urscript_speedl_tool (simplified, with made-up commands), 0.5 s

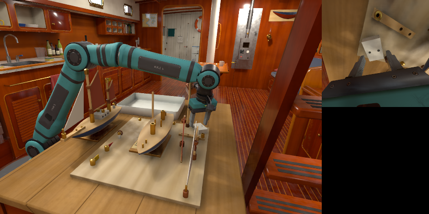R 176 359 773, -6 98 20, -95 0 -30, 60. Base. Camera 1224, 1 35 94, 100 -2 0

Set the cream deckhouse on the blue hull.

speedl(in_tool([0.000, 0.000, 0.016, 0.00, 0.00, 0.00]), a=5)
rq_move(116)
set_base([0.000, 0.000, 0.000])
